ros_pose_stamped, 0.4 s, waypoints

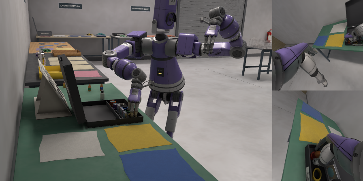R 593 51 35, 4 -4 -100, 98 21 3, 30, tips 14 24 124, 24 68 125, 6 70 126, -10 40 65. L 351 364 383, 0 0 -100, -100 0 0, 96, tips 15 12 123, 21 -106 124, 4 -106 125, -13 -107 122. Base. Camera 1854 599 556, -88 -38 -27, -41 91 3
right_pose: {position: {x: 0.5925, y: 0.0508, z: 0.0352}, orientation: {x: 0.628, y: 0.778, z: -0.004, w: 0.026}}
right_gripper: {position: 0.0296}
right_thumb: {thumb_x: 0.0143, thumb_y: 0.0244, thumb_z: 0.1243}
right_index: {index_x: 0.0239, index_y: 0.0684, index_z: 0.1252}
right_middle: {middle_x: 0.0060, middle_y: 0.0696, middle_z: 0.1257}
right_ring: {ring_x: -0.0099, ring_y: 0.0401, ring_z: 0.0652}
left_pose: {position: {x: 0.3508, y: 0.3643, z: 0.3828}, orientation: {x: 0.707, y: -0.707, z: -0.001, w: 0.000}}
left_gripper: {position: 0.0960}
left_thumb: {thumb_x: 0.0150, thumb_y: 0.0120, thumb_z: 0.1231}
left_index: {index_x: 0.0211, index_y: -0.1057, index_z: 0.1242}
left_middle: {middle_x: 0.0040, middle_y: -0.1062, middle_z: 0.1253}
left_ring: {ring_x: -0.0126, ring_y: -0.1069, ring_z: 0.1215}
base: {forward: 0.0000, left: 0.0000, turn_left: 0.000}

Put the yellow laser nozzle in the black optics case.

right_pose: {position: {x: 0.5906, y: 0.0478, z: 0.0822}, orientation: {x: 0.628, y: 0.778, z: -0.004, w: 0.026}}
right_gripper: {position: 0.0298}
right_thumb: {thumb_x: 0.0145, thumb_y: 0.0239, thumb_z: 0.1243}
right_index: {index_x: 0.0239, index_y: 0.0683, index_z: 0.1252}
right_middle: {middle_x: 0.0060, middle_y: 0.0697, middle_z: 0.1257}
right_ring: {ring_x: -0.0099, ring_y: 0.0401, ring_z: 0.0662}
left_pose: {position: {x: 0.3507, y: 0.3643, z: 0.3829}, orientation: {x: 0.707, y: -0.707, z: 0.000, w: 0.000}}
base: {forward: 0.0000, left: -0.0003, turn_left: 0.000}
